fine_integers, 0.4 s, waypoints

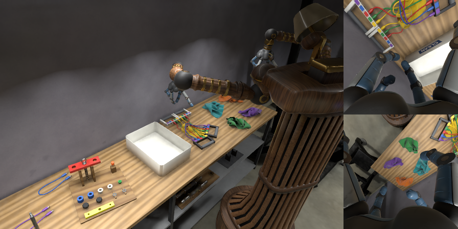R 536 -96 505, 0 -1 -100, 87 50 0, 163, tips 0 -148 155, 80 0 179, 0 35 132, -80 0 179. L 594 576 275, 0 0 -100, -79 -61 0, 165, tips 0 150 153, 17 0 179, 0 -34 132, -15 0 179. Base. Camera -901 1089 1170, 80 -26 -54, -28 -96 5
53558,-9578,50521,15726,27115,-57,16289,0,-14799,15482,8024,-18,17922,19,3451,13192,-8006,-15,17884,59417,57635,27488,28190,-13861,-21,16504,0,15040,15285,1719,32,17878,7,-3424,13225,-1472,29,17912,0,0,0

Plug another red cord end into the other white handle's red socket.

46415,3330,46004,14650,27675,23,16269,0,-14803,15477,8009,-42,17907,24,3471,13213,-7962,-45,17839,59398,57671,27495,28186,-13861,-9,16508,0,14995,15236,1750,32,17830,6,-3370,13272,-1536,87,17883,11,7,-2
